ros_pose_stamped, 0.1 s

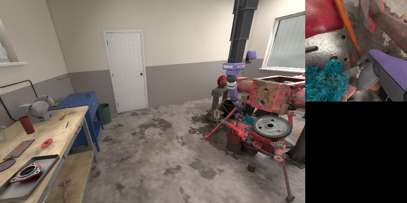R 482 101 389, 62 -31 -73, -53 52 -67, 28, tips 15 26 122, 23 69 123, 6 70 122, -9 31 78, -18 32 70. Base. Camera -1375 -1169 1474, 24 90 -36, 96 -28 -5
pose: {position: {x: 0.4816, y: 0.1009, z: 0.3889}, orientation: {x: -0.396, y: 0.840, z: -0.292, w: 0.229}}
gripper: {position: 0.0285}
thumb: {thumb_x: 0.0153, thumb_y: 0.0257, thumb_z: 0.1215}
index: {index_x: 0.0235, index_y: 0.0689, index_z: 0.1230}
middle: {middle_x: 0.0064, middle_y: 0.0695, middle_z: 0.1225}
ring: {ring_x: -0.0087, ring_y: 0.0311, ring_z: 0.0783}
little: {little_x: -0.0181, little_y: 0.0318, little_z: 0.0699}
base: {forward: 0.0000, left: 0.0000, turn_left: 0.000}

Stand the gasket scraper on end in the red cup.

pose: {position: {x: 0.4831, y: 0.0963, z: 0.3895}, orientation: {x: -0.395, y: 0.840, z: -0.292, w: 0.229}}
gripper: {position: 0.0288}
thumb: {thumb_x: 0.0154, thumb_y: 0.0255, thumb_z: 0.1215}
index: {index_x: 0.0237, index_y: 0.0695, index_z: 0.1226}
middle: {middle_x: 0.0063, middle_y: 0.0697, middle_z: 0.1225}
ring: {ring_x: -0.0080, ring_y: 0.0314, ring_z: 0.0780}
little: {little_x: -0.0178, little_y: 0.0321, little_z: 0.0704}
base: {forward: -0.0001, left: 0.0000, turn_left: 0.000}
